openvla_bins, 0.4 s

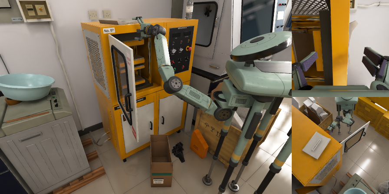R -81 -511 1121, -67 -36 65, -2 -86 -51, 120. Camera 1600, -2 -86 -51

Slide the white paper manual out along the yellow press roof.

110 107 153 128 127 127 255
